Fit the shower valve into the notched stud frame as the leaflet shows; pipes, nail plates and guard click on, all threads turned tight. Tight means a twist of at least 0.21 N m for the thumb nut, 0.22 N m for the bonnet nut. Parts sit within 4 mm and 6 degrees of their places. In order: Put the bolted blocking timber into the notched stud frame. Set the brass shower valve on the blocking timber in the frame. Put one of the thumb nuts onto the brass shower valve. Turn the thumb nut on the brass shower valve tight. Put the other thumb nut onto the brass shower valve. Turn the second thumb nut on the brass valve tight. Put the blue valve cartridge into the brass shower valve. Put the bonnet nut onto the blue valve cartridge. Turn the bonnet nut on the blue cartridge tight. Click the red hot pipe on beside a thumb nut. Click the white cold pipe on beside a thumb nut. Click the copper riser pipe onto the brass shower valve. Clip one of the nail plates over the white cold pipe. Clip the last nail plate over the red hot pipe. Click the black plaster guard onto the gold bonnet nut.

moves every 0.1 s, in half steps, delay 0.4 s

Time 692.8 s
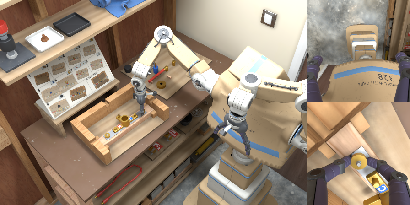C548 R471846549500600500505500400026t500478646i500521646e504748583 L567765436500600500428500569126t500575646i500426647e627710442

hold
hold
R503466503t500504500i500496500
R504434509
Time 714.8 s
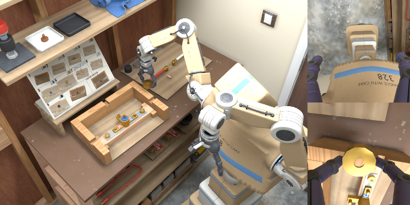C548 R478825578500600500583500444050t500467646i500534646e530732573 L541765416500600500441500581126t500575646i500426647e601711412

R479496459498464501500
R479496459498464501500
R479496459498462501500
R479496459500462500500
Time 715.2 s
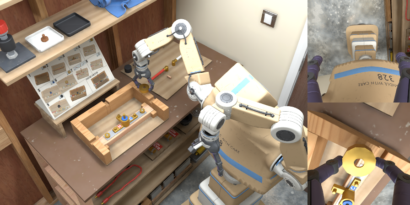C548 R473824570501600501595500469050t500467646i500534646e525730571 L541765416500600500441500581126t500575646i500426647e601711412

R479496459501462502500
R479496459499462503500
R479494459498464501500
R480492461498464501500
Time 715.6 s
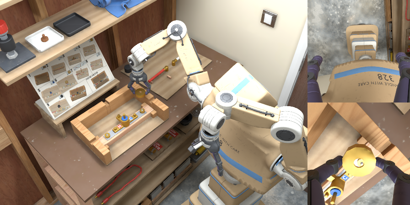C548 R468824561501600500600499497050t500467646i500534646e519730567 L541765416500600500441500581126t500575646i500426647e601711412

R479494459500462500500e469504481
R477492460500462500500e469510486
R479490459498462501500e470506483
R479490459498462501500
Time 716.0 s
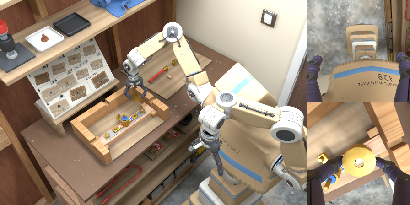C548 R463824552500600500597500524050t500467646i500534646e514729563 L541765416500600500441500581126t500575646i500426647e601711412

R479490459499462503500
R479488459498462501500e471506476
R480488461500462500500e470508478
R479490459500462500500
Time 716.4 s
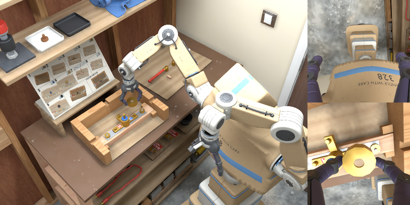C548 R458823543500600500586500550050t500467646i500534646e508729559 L541765416500600500441500581126t500575646i500426647e601711412

R479492459498464501500e471502469
R480500461498466501500e469512477
R483506468498470501500e473514479
R492506482500482500500e483508486
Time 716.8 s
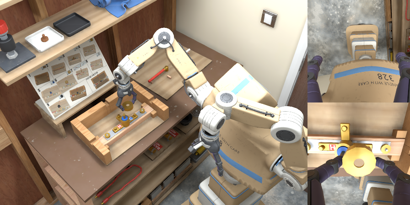C548 R453822535501600500569500573050t500467646i500534646e502730553 L541765416500600500441500581126t500575646i500426647e601711412

hold
hold
R504494500499500503500
hold
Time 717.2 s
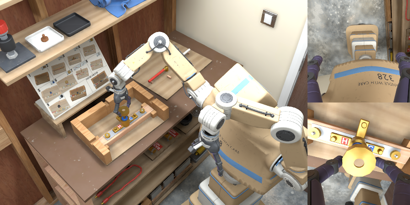C548 R449823528501600500552500585050t500467646i500534646e498731549 L541765416500600500441500581126t500575646i500426647e601711412

R504496500500500500500
hold
R503500501
R503506501501500502500
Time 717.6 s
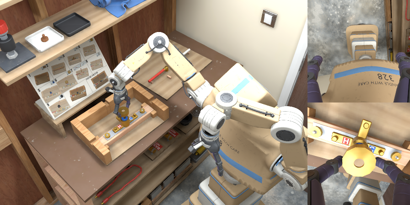C548 R449823528500600499552500586050t500467646i500534646e498731549 L541765416500600500441500581126t500575646i500426647e601711412

R503518501
R504530500
R504534498
R502532499
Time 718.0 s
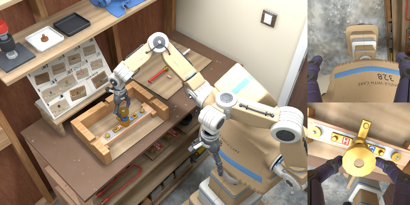C548 R449824528500600500552500586050t500467646i500534646e498732549 L541765416500600500441500581126t500575646i500426647e601711412

R504524500
R504514500
R504506500
R504502498
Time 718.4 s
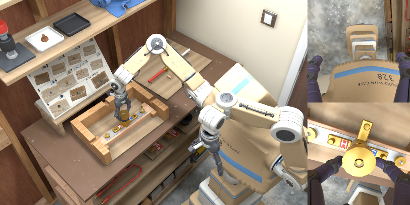C548 R449832528500600500552500586050t500467646i500534646e495735550 L541765416500600500441500581126t500575646i500426647e601711412

R504502498
R503502501
R503502501
hold
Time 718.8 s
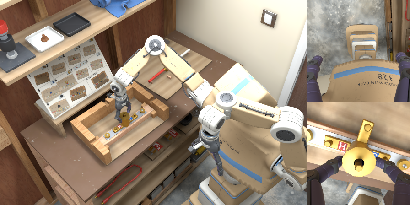C548 R449835528500600500552500586050t500467646i500534646e494737551 L541765416500600500441500581126t500575646i500426647e601711412

R504498498
hold
hold
hold
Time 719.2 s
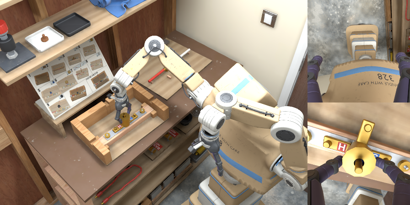C548 R449836528500600500552500586050t500467646i500534646e493737551 L541765416500600500441500581126t500575646i500426647e601711412

hold
R503498501
R503500501
R504502498
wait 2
R503498501500544500500
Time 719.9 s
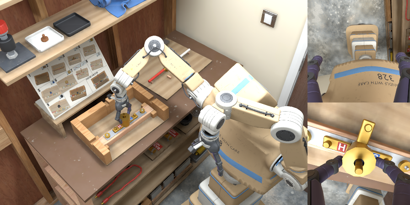C548 R449836528500600500552500586050t500467646i500534646e493738551 L541765416500600500441500581126t500575646i500426647e601711412

R503498501500588500500
R503498501500606500500
R503498501500612500500
R504498500500610500500
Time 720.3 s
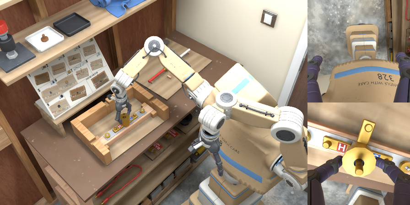C548 R449837528500600500562500579050t500467646i500534646e493738551 L541765416500600500441500581126t500575646i500426647e601711412

R504498500502610499500
R504498500502608499500
R504498500500610500500
R504498500500610500500
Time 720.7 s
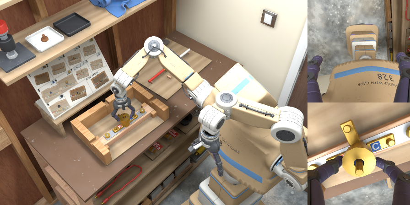C548 R449837528500600500599500511050t500467646i500534646e492742555 L541765416500600500441500581126t500575646i500426647e601711412

R504498500500608500500
R504498500500608500500
R504498500500608500500
R504498500500610500500e495506498
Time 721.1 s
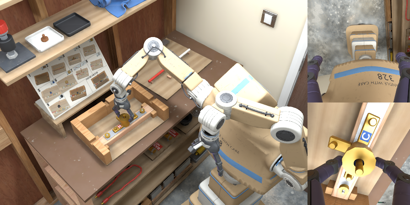C548 R449837528500600500577500436050t500467646i500534646e491746557 L541765416500600500441500581126t500575646i500426647e601711412

R504498500500608500500
R504498500500610500500
R504498500500610500500e498500495
R504498498500610500500
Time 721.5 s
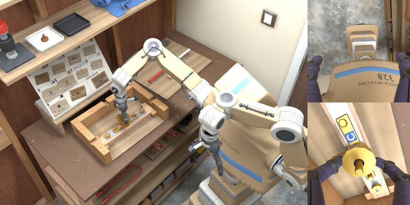C548 R449837529500600500509500400050t500467646i500534646e491748558 L541765416500600500441500581126t500575646i500426647e601710412

R504498498500610500500e498498495
R504498498500610500500
R504498498500610500500
R504498498500608500500
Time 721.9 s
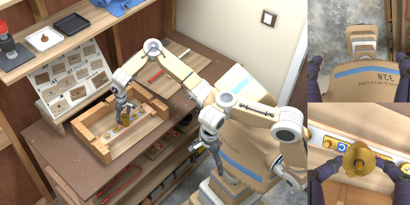C548 R449837529500600500434500425050t500467646i500534646e491749558 L541765416500600500441500581126t500575646i500426647e601711412

R504498498500600500500
R504498498500562500500
R504498498500524500500
hold
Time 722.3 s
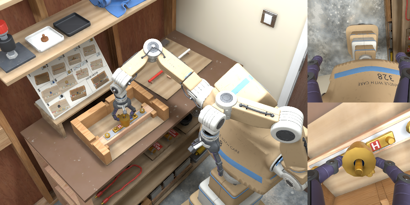C548 R449837529500600500400500496050t500467646i500534646e490750559 L541765416500600500441500581126t500575646i500426647e601711412

hold
Rt500518496i500474493
Rt500506499i500491499
Rt500499500i500501500
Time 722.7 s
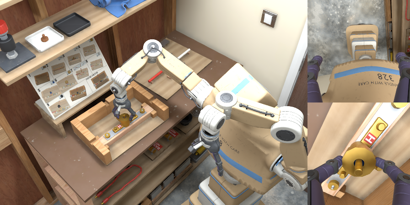C548 R449837528500600500403500524052t500466646i500535646e490751559 L541765416500600500441500581126t500575646i500426647e601711412

Rt500497500i500503500
Rt500495500i500504500
Rt500494500i500505500
hold
Rt500498500i500502500
R504496500501492502500
R503498501500456500500
R502498499500418500500
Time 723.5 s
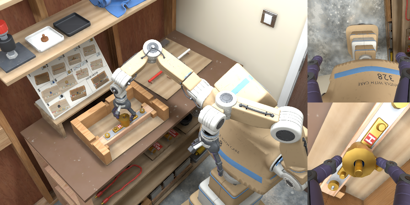C548 R449837528501600500403501524062t500460646i500539646e490751559 L541765416500600500441500581126t500575646i500426647e601711412

R502496499500396500500
R504496500500394500500
R504496500500394500500
R504496498498394501500e503480488
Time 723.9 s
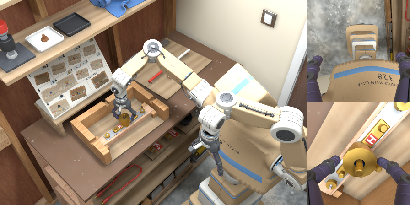C548 R449837529500600500400500503064t500459646i500540646e490750559 L541765416500600500441500581126t500575646i500426647e601711412

R502496499498394501500
R503496501500392500500
R504496500500392500500
R504496498500394500500
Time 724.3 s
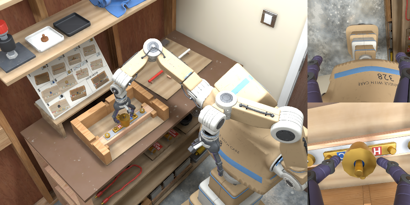C548 R449837528500600500427501432064t500459646i500540646e491747557 L541765416500600500441500581126t500575646i500426647e601711412

R502496499500396500500
R503496501500394500500
R504496500500392500500
R504496500498392501500
